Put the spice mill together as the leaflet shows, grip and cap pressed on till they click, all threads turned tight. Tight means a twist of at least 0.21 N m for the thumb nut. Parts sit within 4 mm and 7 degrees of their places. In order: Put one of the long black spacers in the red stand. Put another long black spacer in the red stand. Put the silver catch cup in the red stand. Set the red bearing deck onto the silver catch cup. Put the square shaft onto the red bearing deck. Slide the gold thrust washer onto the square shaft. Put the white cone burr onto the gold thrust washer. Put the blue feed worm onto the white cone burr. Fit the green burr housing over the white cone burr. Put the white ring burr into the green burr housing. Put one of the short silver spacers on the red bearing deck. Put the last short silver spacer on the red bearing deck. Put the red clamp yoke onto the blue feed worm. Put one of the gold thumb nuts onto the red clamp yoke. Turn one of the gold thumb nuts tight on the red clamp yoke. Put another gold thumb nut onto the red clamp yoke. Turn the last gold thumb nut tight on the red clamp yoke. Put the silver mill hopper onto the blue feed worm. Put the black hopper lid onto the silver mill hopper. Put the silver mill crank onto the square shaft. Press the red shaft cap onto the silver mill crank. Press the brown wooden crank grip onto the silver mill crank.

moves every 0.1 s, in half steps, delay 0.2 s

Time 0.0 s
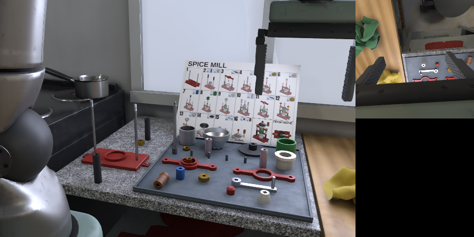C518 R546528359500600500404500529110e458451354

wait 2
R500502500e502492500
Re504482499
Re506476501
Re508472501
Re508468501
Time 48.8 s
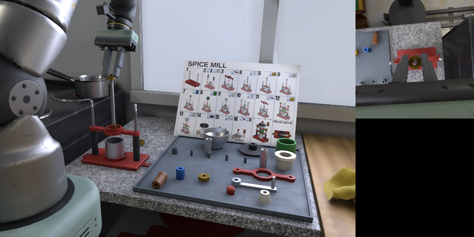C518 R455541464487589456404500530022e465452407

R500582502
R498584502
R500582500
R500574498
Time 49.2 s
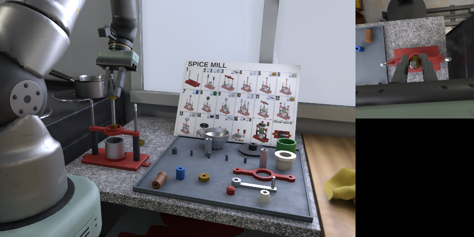C518 R455556464487589456404500529022e467457412

R500554500
R500534500
R500516500
hold
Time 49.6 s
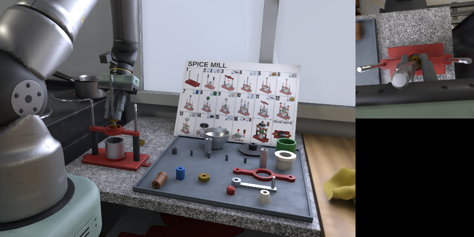C518 R455572464487589456404500529022e469464419

hold
hold
R500500500500500500525
hold
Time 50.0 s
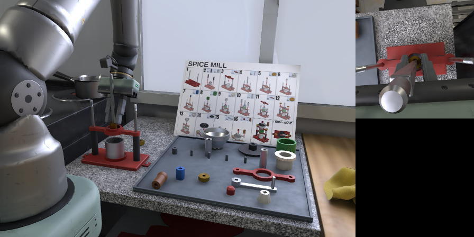C518 R455574464487589456404500529022e469465420

hold
hold
hold
R500486500
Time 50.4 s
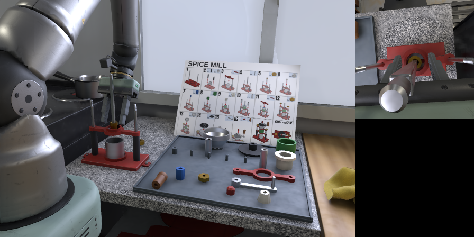C518 R455574464487589456404500529047e469465419

R500468500
R500442500
R500418500e497466466
R500402500
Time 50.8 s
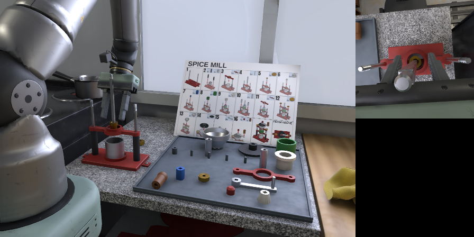C518 R454569464487589456404500529047e469463418

R502398500
R502396500
R505398495
R528424483500504500500
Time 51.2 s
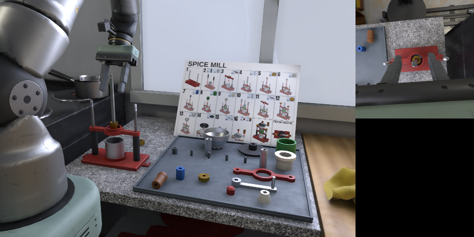C518 R455544464487589457404500530047e466453408

R558458467500510500500
R576498456498512502500
R578530453498512502500
R578546455500512500500
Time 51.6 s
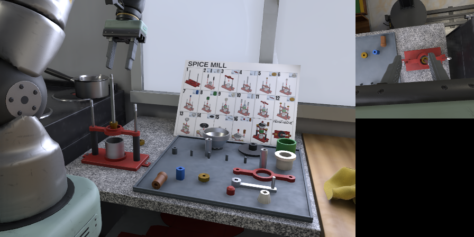C518 R463533459485589458406500534047e466448401

R580548455500512498500
R580548453500512498500
R580548455500512500500e540510486
R580548455500512500500
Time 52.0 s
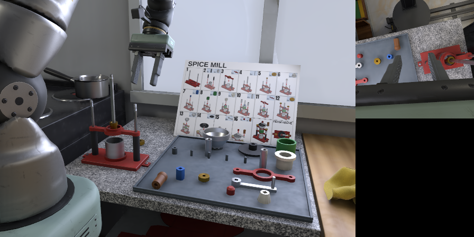C518 R481543448480589459410500543047e472447396

R580550455500512500500
R578548455500512500500
R578548453500512498500
R580546455500512498500
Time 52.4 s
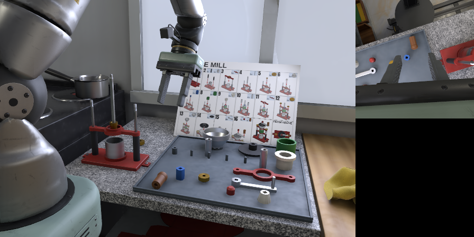C518 R499554438476589461414499551047e481450394

R580546455500512500500
R580548455502512500500
R578548453502512498500
R578548455500512498500e552536486
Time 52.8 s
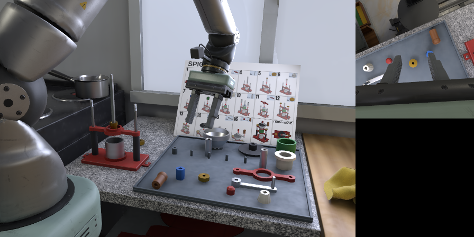C518 R519566427472589464420499560047e493457392

R578548455500512500500
R580548453500512500500
R580548453500512498500
R576546458500512498500
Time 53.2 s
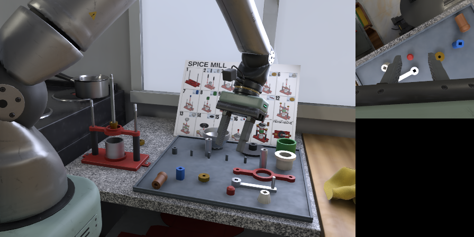C518 R534575418469589466426499567047e502463390

R571544461500510500500
R550538472500506500500
R524532486500504498500
R507518495
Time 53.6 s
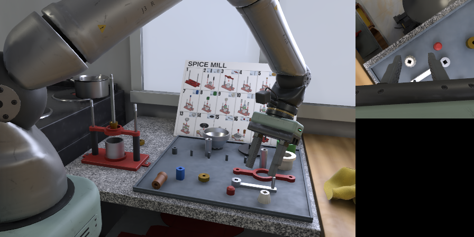C518 R551585409466589469431500573047e513474387

hold
R500500500
hold
hold
R500510500
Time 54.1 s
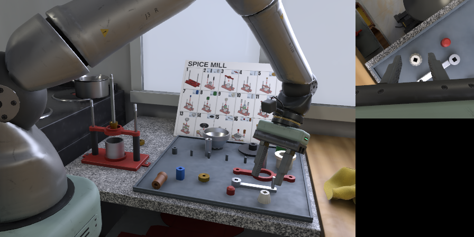C518 R552589408467589469432500573047e515478387

R500522500
R498538500502500502500
R498548500
R500544500
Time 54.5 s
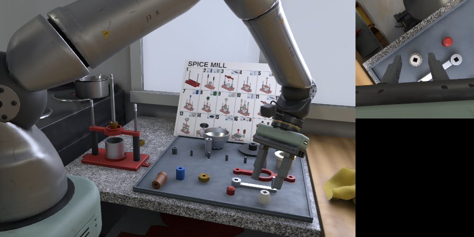C518 R552592408467589469432500573047e516479387

R500532500
R500516500
R500506500
hold
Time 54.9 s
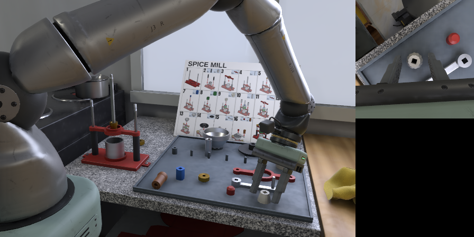C518 R552600408466589470432499573047e518485389

hold
R500500500500500500460
R500500500500500500460
R500500500500500500464
hold
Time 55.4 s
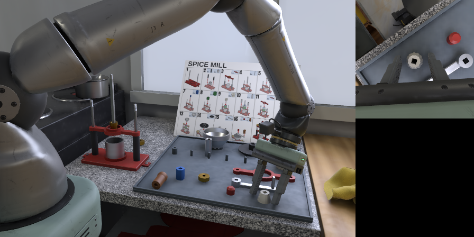C518 R552601408466589470432499573036e519485389

R500498500
R498484500
R496466503
R478448514500504500500
R456436527500508500500
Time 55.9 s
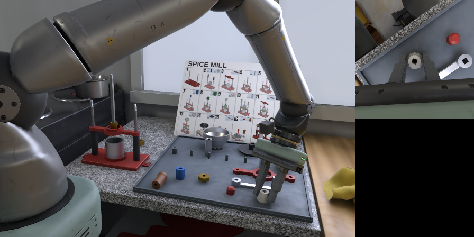C518 R552599408466589470432499573029e518484388

R437436536498512500500
R426444542498516500500e460448502
R422450547500516500500
R422450547500516502500
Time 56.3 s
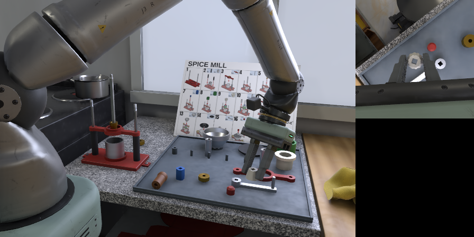C518 R543587413465589472436500577029e511473389

R420450547500516502500
R420452547500514502500
R420450547500514502500
R422450547498516500500
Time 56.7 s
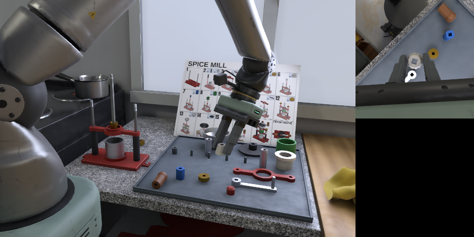C518 R523574424462589477448500585029e498460390

R422450545498516500500
R422450547500516502500
R422450547500516502500
R422450547500514500500
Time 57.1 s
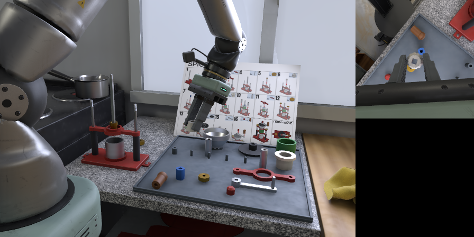C518 R508565433459589480457500590029e490454390

R422450547500514500500
R420450547500516502500e462476492
R420452547500516502500e464480491
R422452547500516500500e461482494
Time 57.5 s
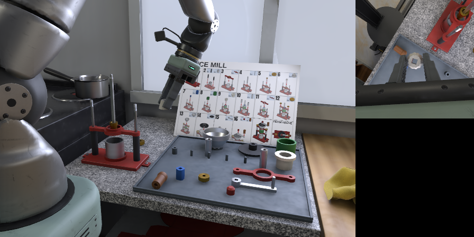C518 R490553444457589485467500595029e479447390

R423450549500516500500
R423450549500514502500
R422452547500514502500
R424454544500514500500
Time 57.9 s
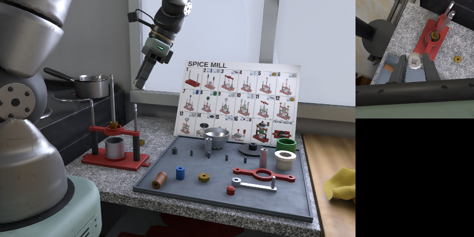C518 R473542454456589491479500598029e470443388

R439468534500512500500
R459490525500508500500
R482500513
R495502505502502502500
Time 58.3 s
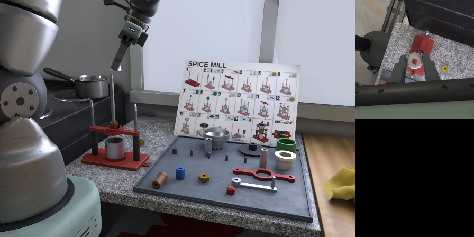C518 R456533464455589495489500599029e463441388

hold
hold
R500510500
R500518500500500498500
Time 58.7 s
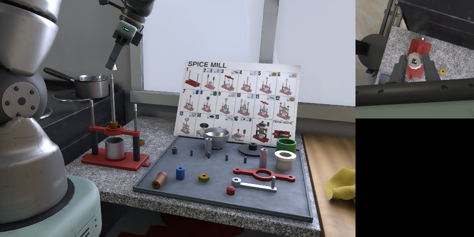C518 R454533465454589497492499600029e463441389

R500518500
R500516500
R500514500
R500516500
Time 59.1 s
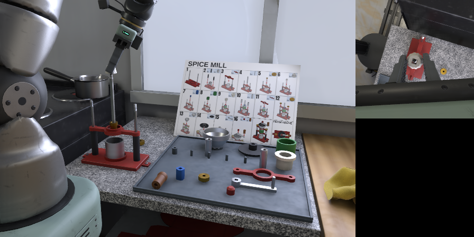C518 R454537465455589497492500600029e463442390

R500522500
R500532500
R500554500
R500572500
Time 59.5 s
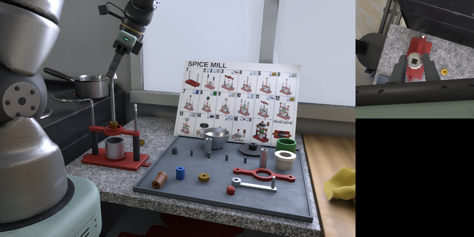C518 R454540465455589497492500600029e464442391

R500580502
R500580500
R500578500e530532536
R500572500
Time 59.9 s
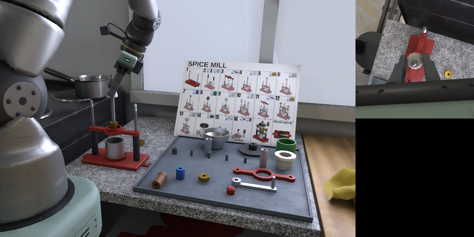C518 R454555466455589496492500600029e468447398

R500552500
R500530500
R500514500
hold
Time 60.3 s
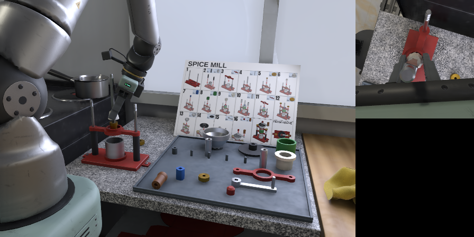C518 R454570466455589496491500600029e474453405

hold
R500498500500500500516
hold
R500500500
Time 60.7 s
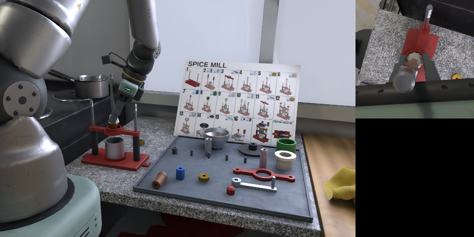C518 R454572466455589497492500600029e474454406

hold
R500498500
R500482500
R500460500
R500432500
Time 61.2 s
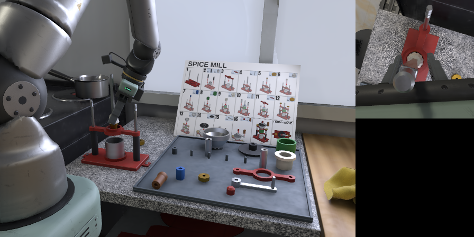C518 R454572466455589496492500600045e474454405

R500410500
R500396500
R502394498
R515406490498504500500
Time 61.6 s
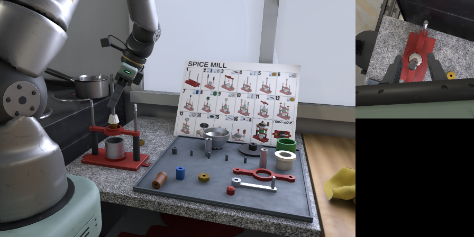C518 R454555466455589497492499600045e467445396

R531426479498508500500
R552484470500510502500
R565542461500514502500
R570570459498516500500
